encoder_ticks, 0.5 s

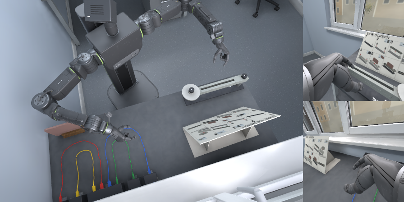R joints 98 81 -96 116 91 -35 63, 521 -248 202, 13 72 -68, 98 -18 0, 31, tips 13 9 104, 13 69 105, 5 37 62, -8 34 56, -18 33 50. L joints 107 94 -103 107 94 -37 56, 522 404 202, 34 -64 -69, -88 -47 0, 30, tips 13 -10 105, 12 -69 105, 5 -36 62, -9 -34 55, -18 -33 50. Torso joints 598. Base. Camera 784 -251 1135, -33 19 -92, 62 78 -6
3167,2972,957,3370,3081,1654,2759,31,13,9,104,13,69,105,5,37,62,-8,34,56,-18,33,50,3261,3112,880,3264,3115,1626,2684,30,13,-10,105,12,-69,105,5,-36,62,-9,-34,55,-18,-33,50,598,0,0,2048

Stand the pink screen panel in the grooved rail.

3167,2974,957,3372,3080,1654,2760,31,13,9,104,12,69,105,5,37,63,-8,34,55,-18,33,49,3262,3114,881,3265,3115,1625,2684,30,13,-10,105,12,-69,105,5,-36,62,-9,-34,55,-18,-33,49,598,-5,3,2019
